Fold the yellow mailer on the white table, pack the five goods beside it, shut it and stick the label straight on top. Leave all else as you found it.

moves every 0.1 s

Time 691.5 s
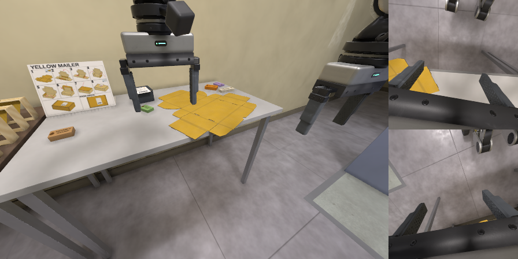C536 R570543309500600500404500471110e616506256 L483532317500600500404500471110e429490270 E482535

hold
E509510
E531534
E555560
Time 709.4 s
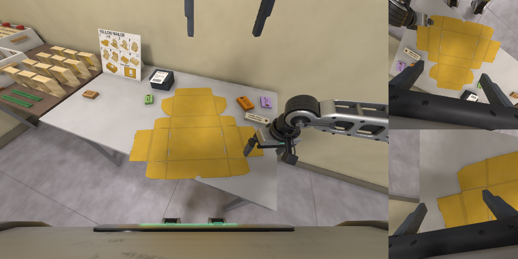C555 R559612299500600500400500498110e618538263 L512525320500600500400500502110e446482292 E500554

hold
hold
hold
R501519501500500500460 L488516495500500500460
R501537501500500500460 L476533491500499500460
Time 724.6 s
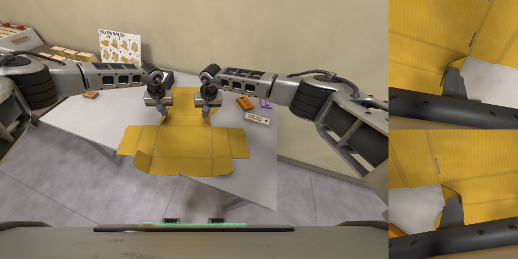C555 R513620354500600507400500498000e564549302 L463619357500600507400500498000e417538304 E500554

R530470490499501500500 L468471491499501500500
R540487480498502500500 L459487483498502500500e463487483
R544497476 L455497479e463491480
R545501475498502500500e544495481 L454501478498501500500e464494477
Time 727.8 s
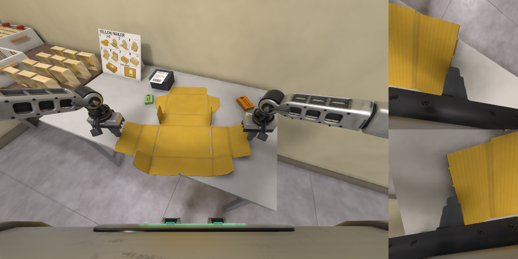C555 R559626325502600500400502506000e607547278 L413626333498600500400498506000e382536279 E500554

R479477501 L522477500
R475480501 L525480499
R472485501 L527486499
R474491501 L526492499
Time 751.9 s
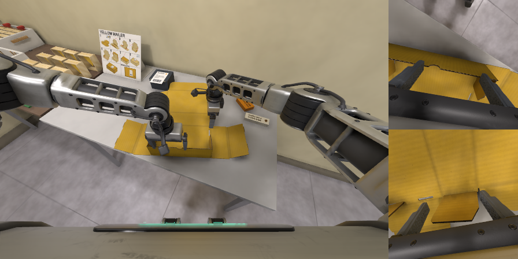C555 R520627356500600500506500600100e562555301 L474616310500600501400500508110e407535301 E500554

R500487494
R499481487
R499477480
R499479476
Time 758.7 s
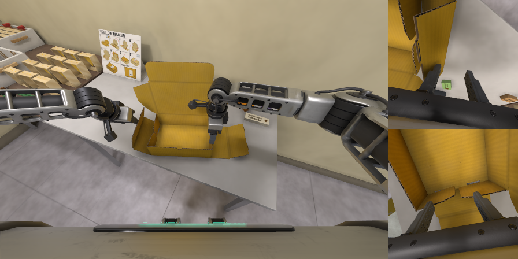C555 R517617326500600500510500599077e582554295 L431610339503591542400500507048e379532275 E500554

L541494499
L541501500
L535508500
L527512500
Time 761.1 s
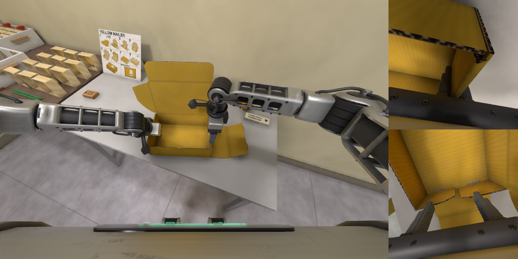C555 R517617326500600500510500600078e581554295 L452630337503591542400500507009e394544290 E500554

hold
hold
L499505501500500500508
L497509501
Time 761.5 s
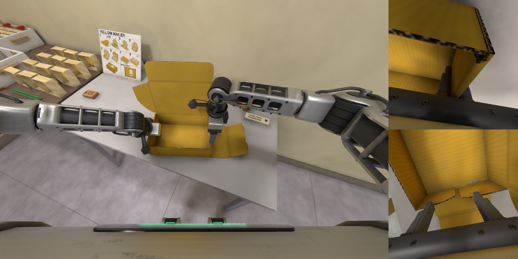C555 R517617326500600501510500599078e581554295 L452630337503591542400500507009e393544290 E500554

L495515502
L493520502499500500508
L492521501
L491522501
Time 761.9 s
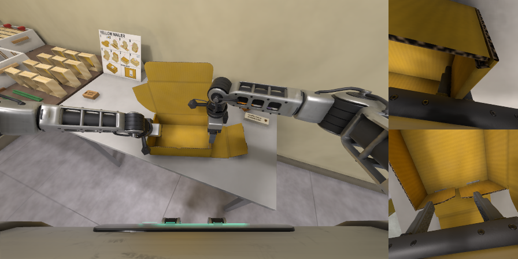C555 R516617327499600501510500599078e581554296 L452632338503591542400500507010e393545290 E500554

L491522501
L492522501
L493522501
R502512501 L494523501
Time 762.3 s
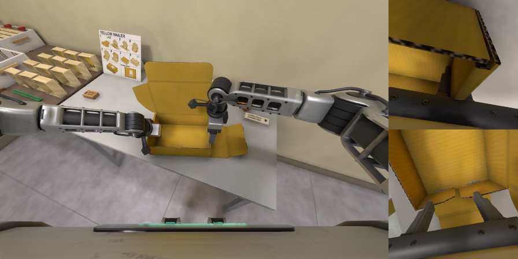C555 R516617327499600501510500599078e581554296 L452633338503591542400501507010e393545291 E500554

hold
hold
R502504501 L497517501
R502496501 L500512501
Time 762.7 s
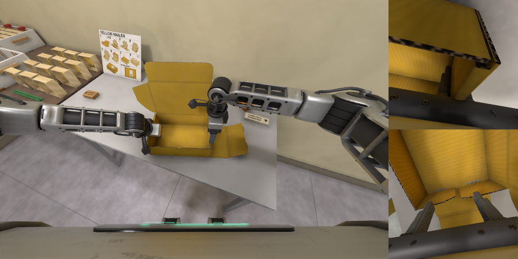C555 R516617327499600500510500599078e581554296 L452632338503591541400500507010e394545291 E500554

R501487502 L500511501
R500481502 L500510501
R499488502
R499496502
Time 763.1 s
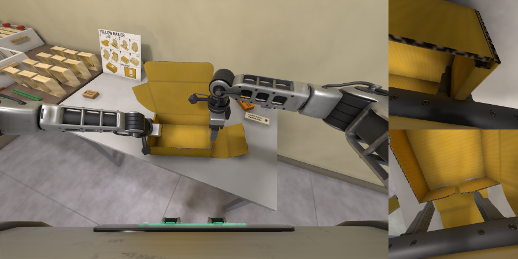C555 R517610326500600500510500599079e582551296 L452632337503591541400500507009e394545290 E500554

R500500501500500500500
hold
R501501502500499500469
R507498502501493498500
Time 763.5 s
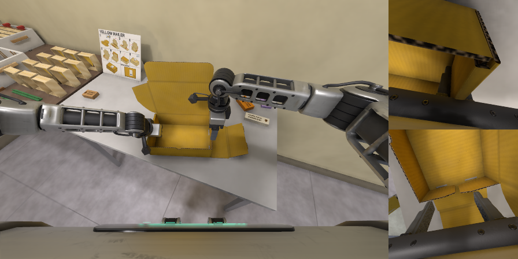C555 R517610326500600500510500600079e582551296 L452632337503591541400500507009e394545290 E500554

R514495502503486497500
R519496502503483496500
R521499503503483496500
R522501504503483496500
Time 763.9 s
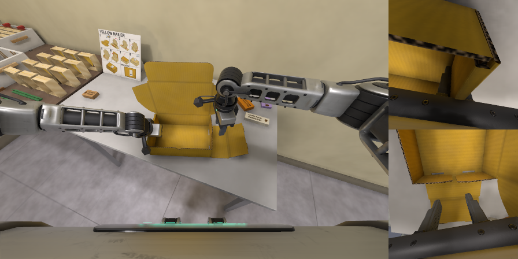C555 R525608327505600506486495599048e588548294 L452632337503591541400500507009e394545290 E500554

R522501503503483496500
R522501503503483496500
R523501503503484496500
R523501503504484496500
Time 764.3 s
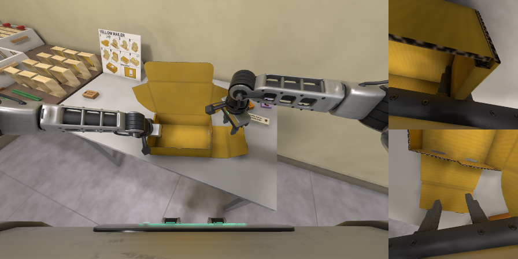C555 R535608327509599513461492592048e595545290 L452632337503591541400500507009e394545290 E500554

R522501502503483496500
R522501503503483496500
R522501503503483496500
R522501503503483496500
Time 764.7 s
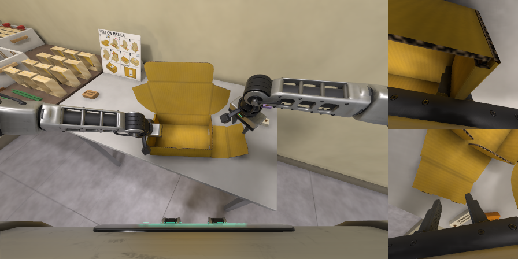C555 R545608328510597520437491577048e603542284 L452632337503591541400500507009e394545290 E500554

R522501503503483496500
R522501503503484496500
R522501503504484496500
R523501503504483496500
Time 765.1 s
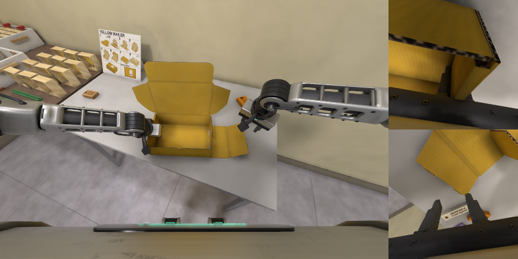C555 R555608328510595528419491558048e610540277 L452632337503591541400500507009e394545290 E500554

R523502502503483496500
R522505502503483496500
R520509503503483496500
R515515502503483496500
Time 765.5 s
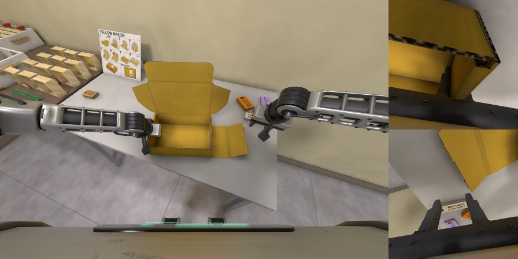C555 R564609329508593535408494537048e616538268 L452632337503591541400500507009e394545290 E500554

R509519502503484496500
R504522501503484496500
R501524501503484496500
R500531501502490498500
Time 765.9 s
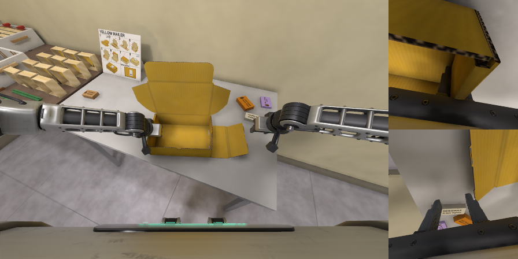C555 R568619329504591541400500510048e617541265 L452632337503591541400500507009e394545290 E500554

R498537501e492512509
R497532501
R495520501
R490505501
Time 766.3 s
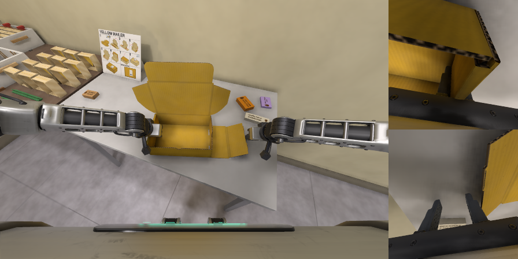C555 R566632329502591542400499507048e614546268 L452633337503591541400500507009e394545290 E500554

R485493502
R482485502
R478482502500500500500
R476481502
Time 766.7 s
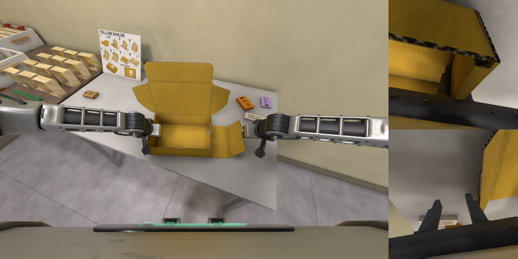C555 R559626330503591542400500507047e612545272 L452633337503591541400500507009e394545290 E500554

R474480502
R472476502
R470474503
R469475503
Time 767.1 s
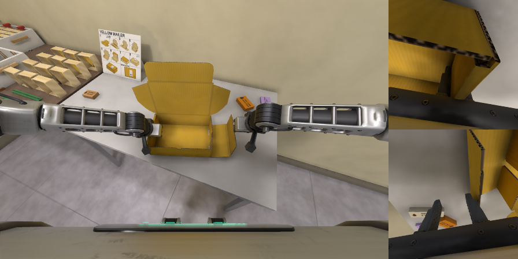C555 R547616330503591542400500507047e608544278 L452633337503591541400500507009e394545290 E500554

R469478503
R466482503
R462486503
R459493503
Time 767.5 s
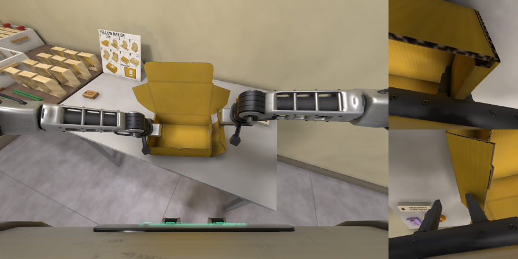C555 R535608331503591542400500507047e598543288 L452633337503591541400500507009e394545290 E500554

R459500503
R465507503
R473512503
R482517502
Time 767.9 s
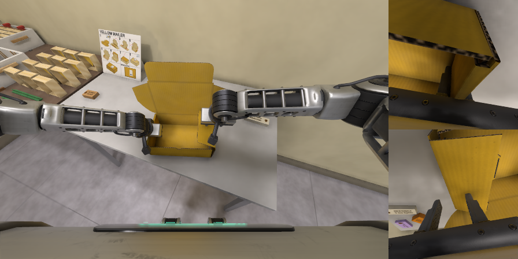C555 R518608332503591542400500507047e585547296 L452633337503591541400500507009e394545290 E500554

R489521502
R494525502
R496527502
R498529501
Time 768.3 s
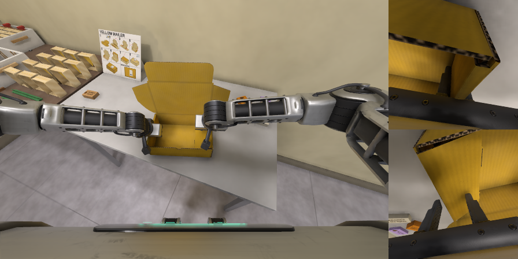C555 R514617333503590543400500507047e581552296 L452633337503591541400500507009e394545290 E500554

R500529500
R501526500
R502520501
R501511502
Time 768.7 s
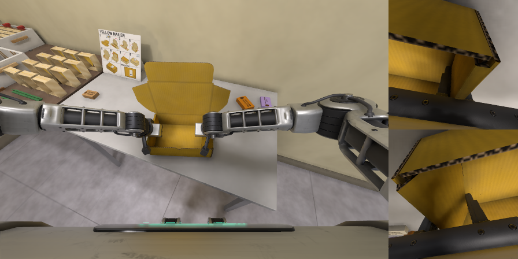C555 R513629333503590542400500507048e579557295 L452633337503591541400500507009e394545290 E500554

hold
hold
R501501501
R502501501500500500460
R507502501500500500460
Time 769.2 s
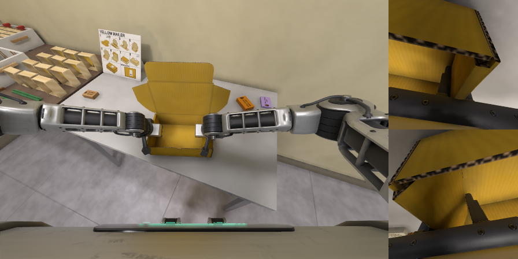C555 R514630333503591542400500507048e579557295 L452633337503591541400500507009e394545290 E500554

R512502501500500499460
R505500500500499501491
R503500501500500500495
R503501501500500500495
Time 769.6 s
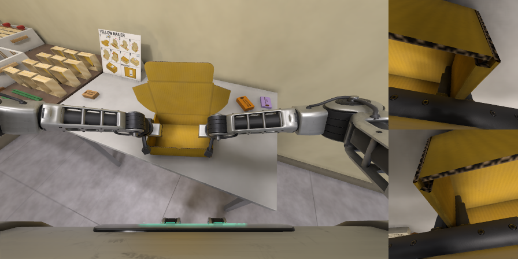C555 R517630332502590543400499507010e582557294 L452633337503591541400500508009e394545290 E500554

R503501501499500499495
R501500501
hold
hold
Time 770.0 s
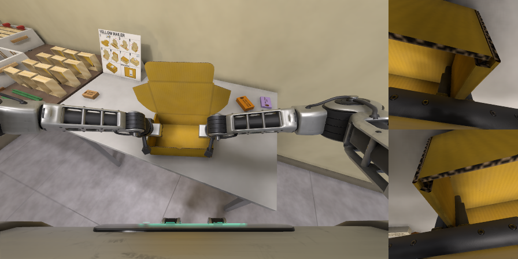C555 R517630332504590542400501507008e582557294 L453633337503591540400500508009e394545290 E500554

hold
R502504501500500501508
R504508501
R506514500
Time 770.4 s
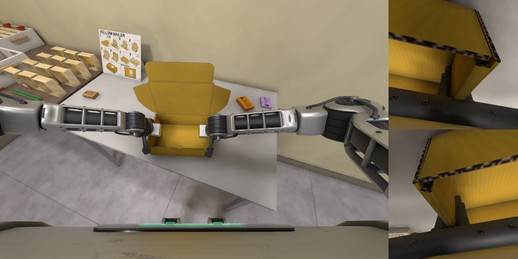C555 R517631333503590543400500507009e582557294 L453633337503591540400500508009e394545290 E500554

R507519500499500500508
R508521500
R509521500
R509521501
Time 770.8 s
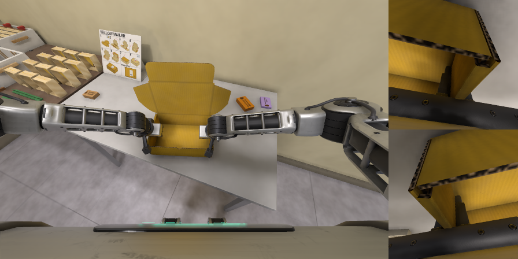C555 R518632333503591542400500507010e582558294 L453633338504591540400501508009e395545291 E500554

R509521501
R508521501
R507521501
R507521501
hold
R507521501
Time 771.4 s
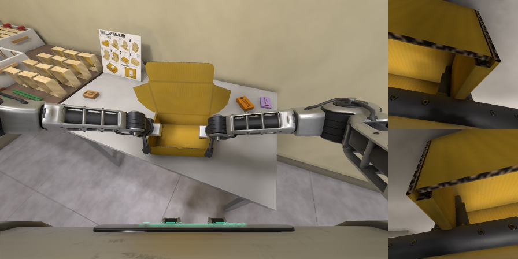C555 R518633333503591541400499507010e582558294 L453633338503591540400500508009e395545291 E500554

hold
R500502502500500500500
hold
R500502503
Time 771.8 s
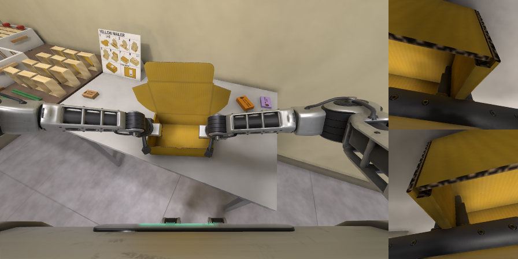C555 R517632332503592540400500507009e581557294 L452632337503591541400500507009e394545290 E500554

R500502502501500500500
R500501501500500500500
hold
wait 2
R500501501500500500525 L499509500502500500490
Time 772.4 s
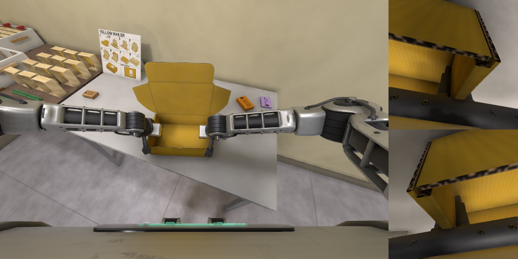C555 R517633332503592540400500507012e581557293 L453632337503591541400500507009e394545290 E500554

L500505501
R500501501501500500500 L500501502
R503496502503500499500 L501500502
R506489501
